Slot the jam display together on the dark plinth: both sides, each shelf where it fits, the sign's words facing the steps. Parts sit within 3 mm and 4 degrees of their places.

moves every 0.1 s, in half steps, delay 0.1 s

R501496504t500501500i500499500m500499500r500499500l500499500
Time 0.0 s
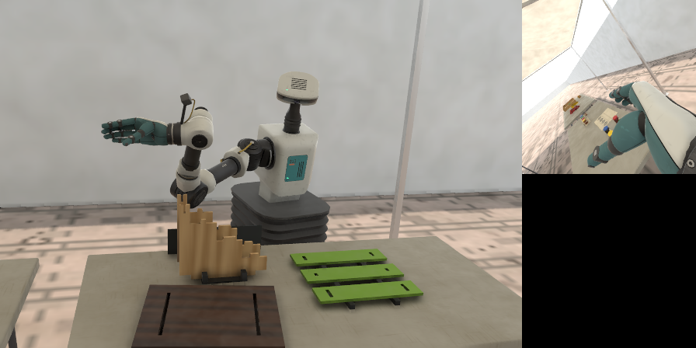C517 R410572573425518436434484573096t515488623i521606624m504606625r487607622l472604602e450629637

R509490506498502498500t500512501i500488501m500488500r500488500l500491505
R519480508495506493500t500511501i500487501l500492504
R535468511490512488500t500514501i500487501m500488500r500489500
R546460513489516484500t500512500i500489500m500488500r500488500l501489503
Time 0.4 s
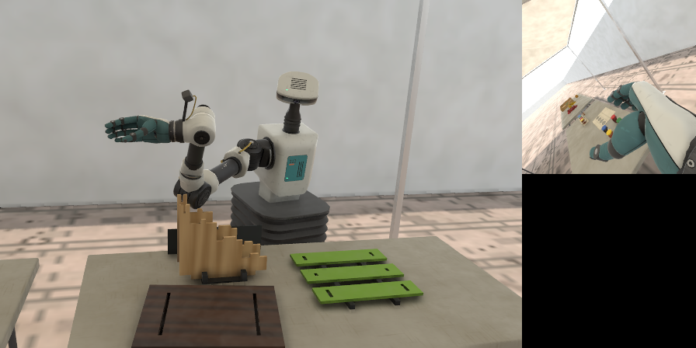C517 R413569574423519439437489577078t515500624i521592626m504594625r488595622l472594607e457627633

R546458515489516484500t500507501i500497500m500498500r500493500l500496502
R536466513492512486500t501521499i500490500m500494500r500494500l500496501
R520478510493508493500t500506500i500498500m500498500
Rt501521497i500489499m500492499r500498500
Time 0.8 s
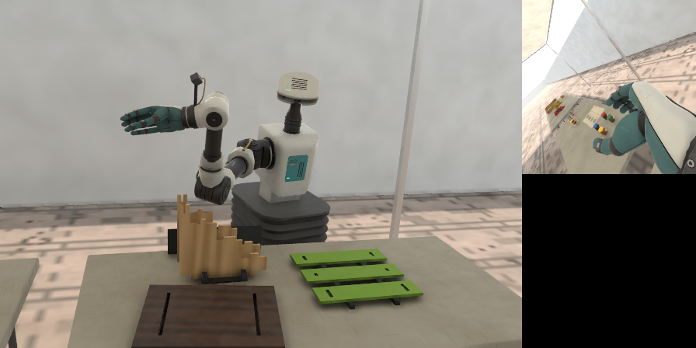C517 R420563576420524445443500582052t516517625i521582626m504587625r488586622l473585610e472621626

Rt499492500i500502500m500498500l499503499
R499496504500500500500i500503500l499502499
Rl499503499
R503494505t500494500l499503499
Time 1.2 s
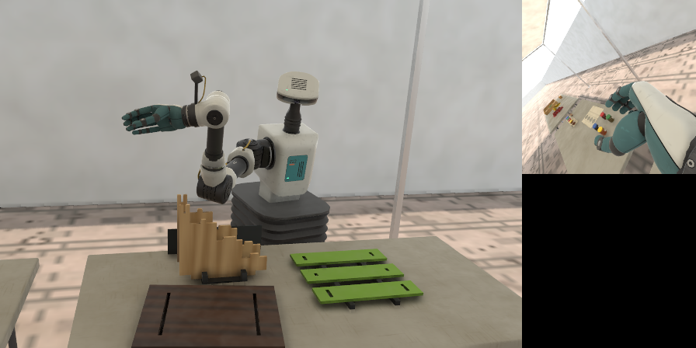C517 R420563576420523445443500582059t514511625i521584626m504585625r488585622l474583611e472621626

R501488504e498492502
R501474506e497476506
R498460508e498460510
R500448508498500500500e500448510
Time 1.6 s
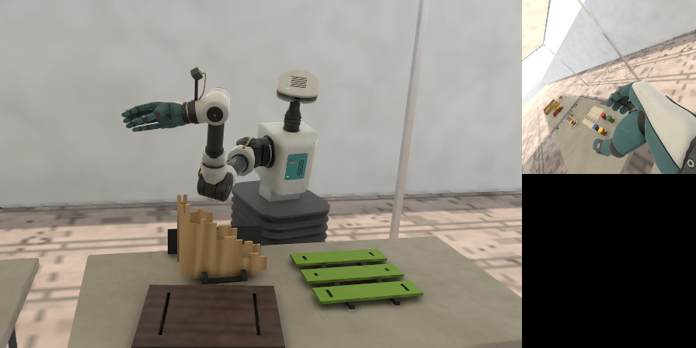C517 R420557577420523445443501582060t515509625i521584626m504585625r488585622l473583611e472616626

R501444506e504442509
R504440503e507438507
R502444502e504442509
R502450502e500448508
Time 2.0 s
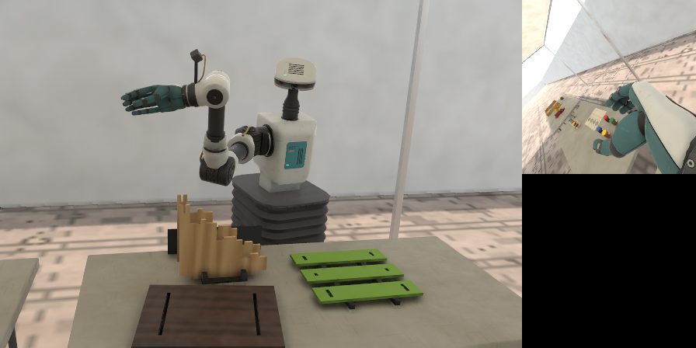C517 R420547577420523445443501582060t515509625i521584626m504585625r488585622l473583611e474604628

R502454502e500450508
R504454503e500452508
R504456503e498452508
R502454502e498450508
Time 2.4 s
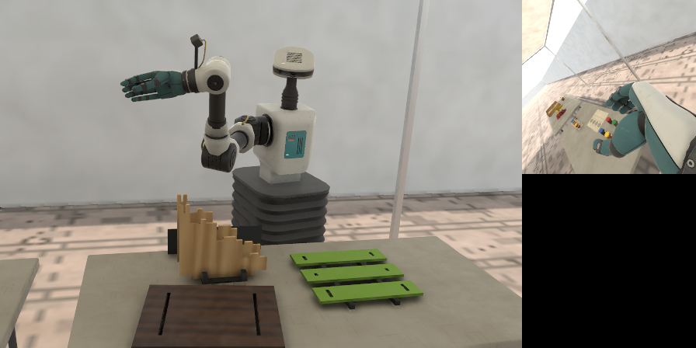C517 R420538577420523445443501582060t515509625i521584626m504585625r488585622l473583611e475594630

R502456502e498452508
R502454500e501452506
R504458501e499454506
R504458501e497456507
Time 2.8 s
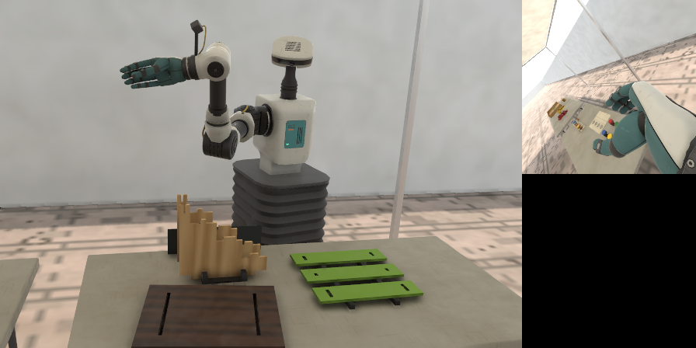C517 R420529576420523445443501582060t515509625i521584626m504585625r488585622l473583611e476584631

R504464503e492460509
R502474502502500500500e493472507
hold
R502498500
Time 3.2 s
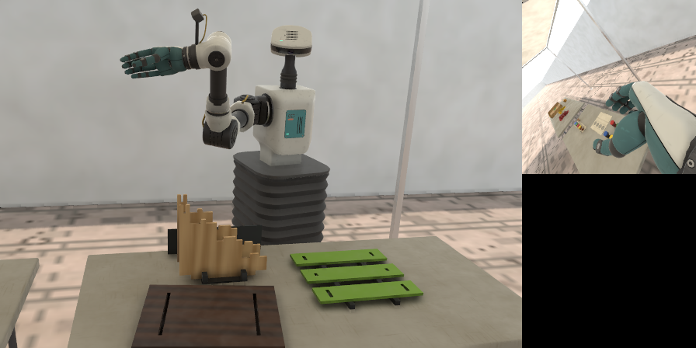C517 R420525576420524445443500582060t515509625i521584626m504585625r488585622l473583611e475578632

hold
hold
hold
hold
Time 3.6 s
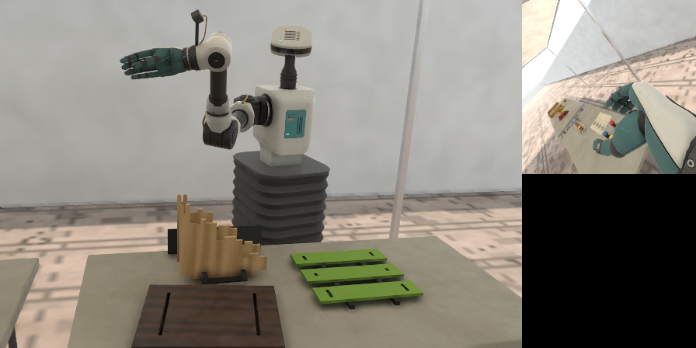C517 R420525576420524445443500582060t515509625i521584626m504585625r488585622l473583611e475578632

B499502495
B495509481
B491517463
B488523449
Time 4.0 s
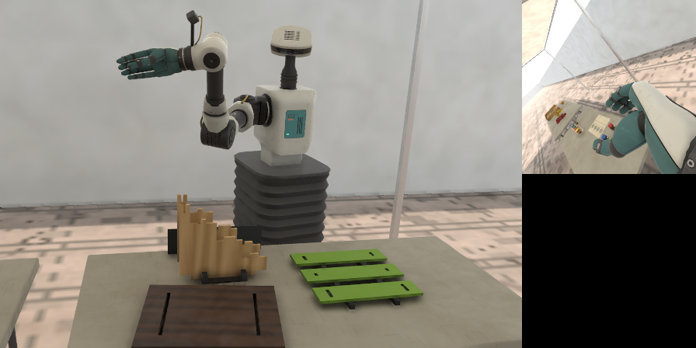C517 R413526584417524450448500585060t515509625i521584626m504585625r488585622l473583611e472578638

B486526444
B487524448
B490518462
B495508481
